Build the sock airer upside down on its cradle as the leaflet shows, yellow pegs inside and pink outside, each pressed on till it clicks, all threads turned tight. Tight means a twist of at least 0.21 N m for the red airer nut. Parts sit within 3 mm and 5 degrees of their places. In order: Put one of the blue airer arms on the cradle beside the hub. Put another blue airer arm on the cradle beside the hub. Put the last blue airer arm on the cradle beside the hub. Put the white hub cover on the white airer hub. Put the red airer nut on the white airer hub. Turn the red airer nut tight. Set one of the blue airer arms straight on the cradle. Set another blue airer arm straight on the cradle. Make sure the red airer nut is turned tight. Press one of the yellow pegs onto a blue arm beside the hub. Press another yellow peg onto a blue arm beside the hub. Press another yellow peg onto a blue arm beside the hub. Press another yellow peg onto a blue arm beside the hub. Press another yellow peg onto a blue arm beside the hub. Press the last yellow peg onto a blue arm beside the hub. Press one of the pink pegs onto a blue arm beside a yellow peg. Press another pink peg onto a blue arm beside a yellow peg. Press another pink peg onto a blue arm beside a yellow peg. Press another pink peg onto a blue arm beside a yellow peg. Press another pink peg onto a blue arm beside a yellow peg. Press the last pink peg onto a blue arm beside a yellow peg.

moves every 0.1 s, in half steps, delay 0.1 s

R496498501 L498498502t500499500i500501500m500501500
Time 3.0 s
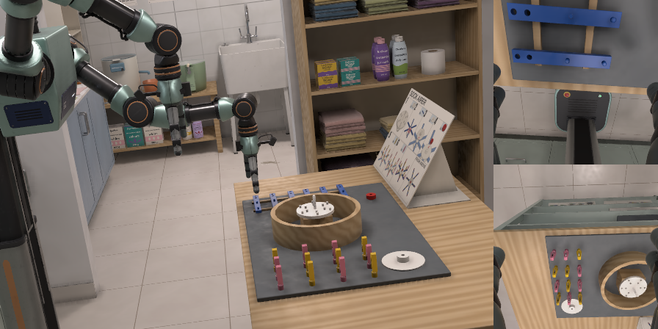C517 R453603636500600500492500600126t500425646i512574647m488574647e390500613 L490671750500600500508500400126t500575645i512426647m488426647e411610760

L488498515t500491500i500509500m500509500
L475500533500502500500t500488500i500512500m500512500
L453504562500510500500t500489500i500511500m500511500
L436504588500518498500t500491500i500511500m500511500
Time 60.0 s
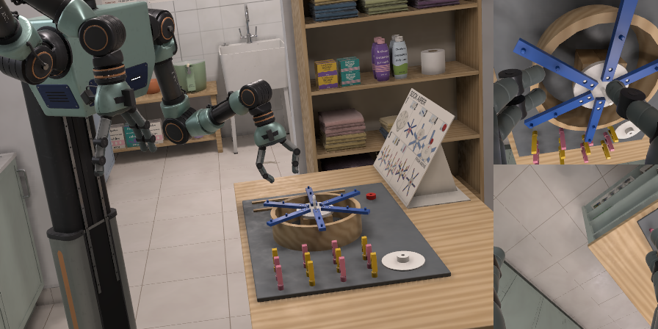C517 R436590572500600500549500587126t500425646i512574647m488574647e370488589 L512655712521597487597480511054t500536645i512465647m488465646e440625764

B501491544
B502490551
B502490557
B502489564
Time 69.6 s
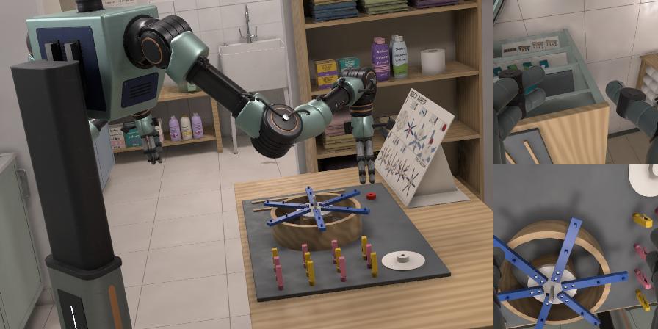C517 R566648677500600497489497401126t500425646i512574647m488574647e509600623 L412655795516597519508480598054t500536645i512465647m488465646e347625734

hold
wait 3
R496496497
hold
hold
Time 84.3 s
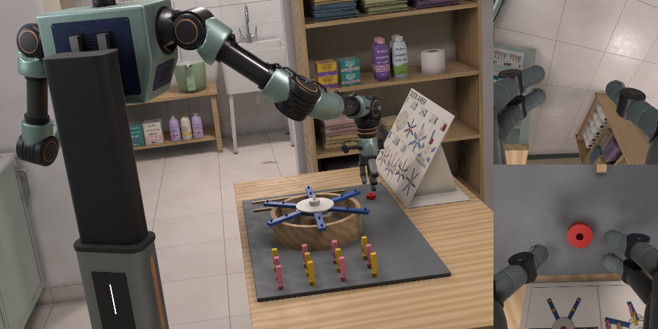C517 R578682744500600500488500599049t500466645i512533647m488532646e526598689 L370655824508597523470480593054t500536645i512465647m488465646e333625743

R496512497
hold
hold
hold
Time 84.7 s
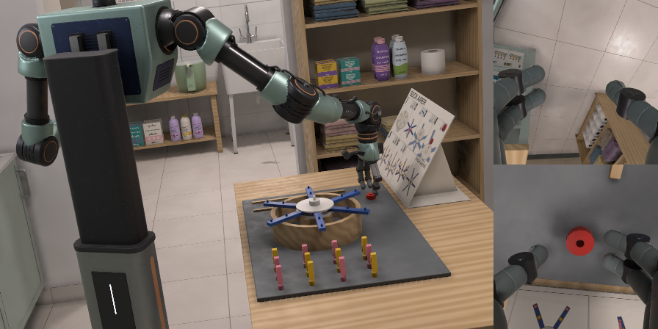C517 R578685744500600500477500597049t500466645i512533647m488532646e525599691 L370655824508597523470480593054t500536645i512465647m488465646e333625743

hold
R498508502t500503500i500496500m500496500
R499520504t500511500i500488500m500488500
R499526504
R500522502t500511500i500488500m500488500
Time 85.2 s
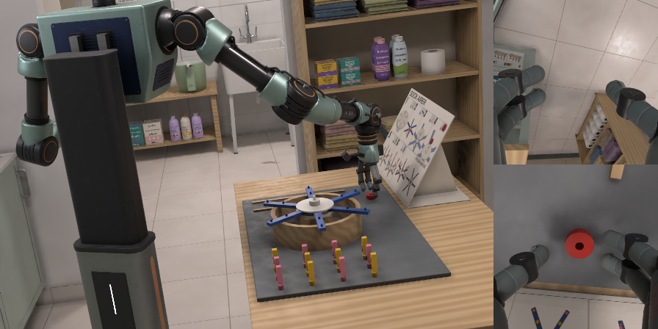C517 R578687745500600500477500597043t500469645i512529647m488529646e524601693 L370655824508597523470480593054t500536645i512465647m488465646e333625743

R498514500t500511500i500489500m500490500
R496506497t500507498i500494498m500495498
Rt500517493i500486495m500487495
Rt500527485i500477489m500480490
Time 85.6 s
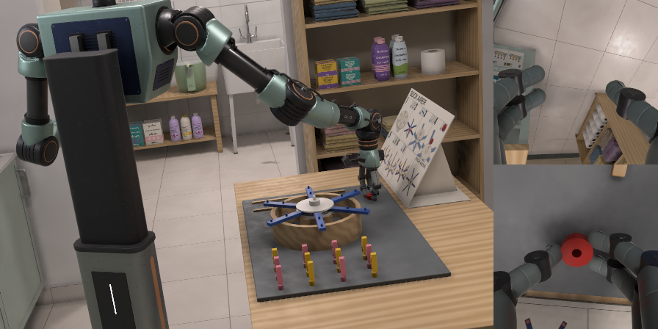C517 R578691745500600500477500597021t500480645i512519647m488517646e523602696 L370655824508597523470480593054t500536645i512465647m488465646e333625743

Rt500529485i500475489m500478491
Rt500529485i500474489m500478491
Ri500474488
hold
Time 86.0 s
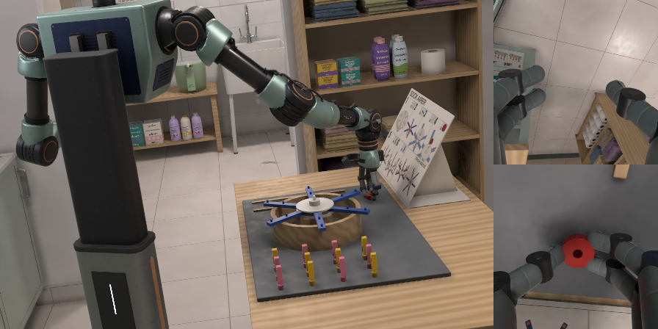C517 R578691745500600500477500597017t500483644i512518646m488515645e523602696 L370655824508597523470480593054t500536645i512465647m488465646e333625743

R498498500
R498498502
hold
hold
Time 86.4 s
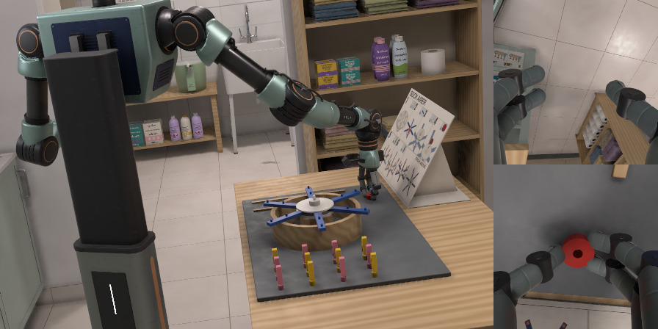C517 R578691745500600500477500597017t500483644i512518646m488515645e523602696 L370655824508597523470480593054t500536645i512465647m488465646e333625743

hold
R498474500500496500500
R494450503500488500500
R484422516500464500500
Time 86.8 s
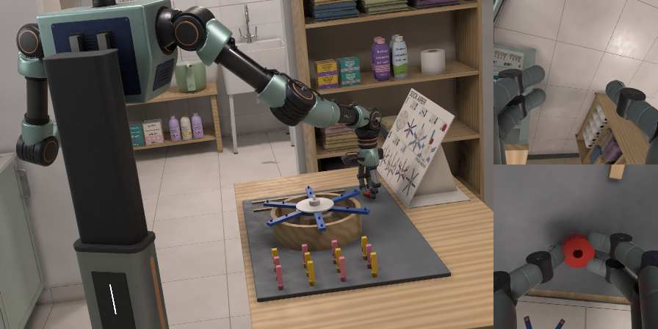C517 R578690745500600500477500597017t500483644i512518646m488515645e523602696 L370655824508597523470480593054t500536645i512465647m488465646e333625743

R465410532500436500500
R451414552500416500500
R439428564500406500500
R433442576500402502500
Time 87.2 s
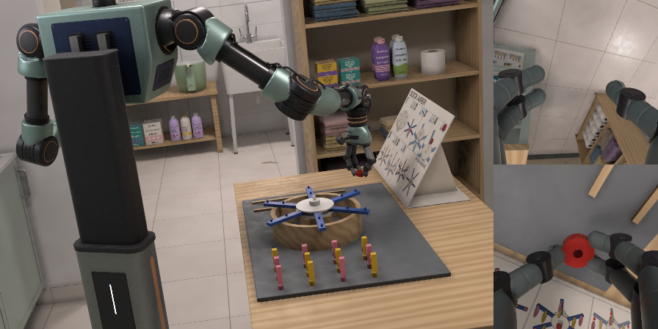C517 R571672753500600500434500575017t500483644i512518646m488515645e526597689 L370655824508597523470480593054t500536645i512465647m488465646e333625743

R433454576500404502500
R431464580500404500500
R427466581500402500500
R425470581500402500500
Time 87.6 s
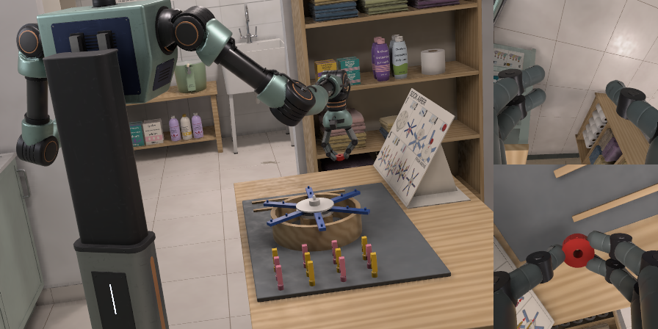C517 R560664767500600500403500525017t500483644i512518646m488515645e523602697 L370655824508597523470480593054t500536645i512465647m488465646e333625743

R427472581500402500500
R424474583500400500500
R427474581500406500500
R429476575500420500500
